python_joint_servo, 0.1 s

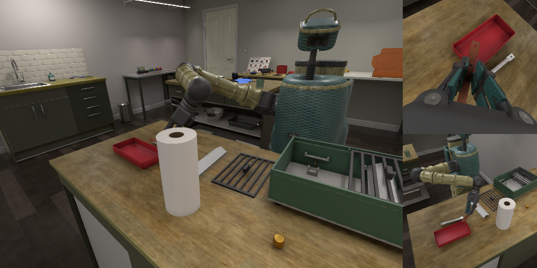R joints 124 45 67 104 79 101 110, 787 -317 125, 31 -52 -79, -86 -51 0, 17. Torso joints 422. Camera 1271 288 453, -69 -60 -39, -64 76 -4
arm.servo_j([2.170, 0.778, 1.172, 1.813, 1.373, 1.767, 1.924])
arm.gripper.move(0.017)
torso.move(0.422)

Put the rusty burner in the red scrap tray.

arm.servo_j([2.162, 0.812, 1.134, 1.759, 1.346, 1.764, 1.928])
arm.gripper.move(0.000)
